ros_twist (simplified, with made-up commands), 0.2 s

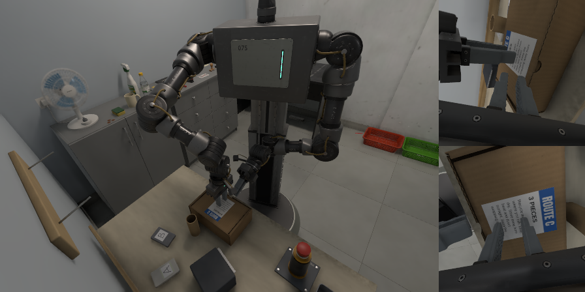R 419 -85 107, 3 -1 -100, 94 -33 3, 28. L 366 -41 114, 85 -30 -42, -40 14 -91, 14. Base. Camera 907 176 831, -71 -35 -62, -37 92 -10

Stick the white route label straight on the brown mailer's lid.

right_twist: {linear: {x: -0.018, y: -0.047, z: 0.170}, angular: {x: 0.00, y: 0.00, z: 0.00}}
right_gripper: {position: 0.068}
left_twist: {linear: {x: 0.018, y: 0.047, z: 0.144}, angular: {x: 0.00, y: 0.00, z: 0.00}}
left_gripper: {position: 0.054}
cmd_vel: {linear: {x: 0.000, y: 0.000}, angular: {z: 0.00}}
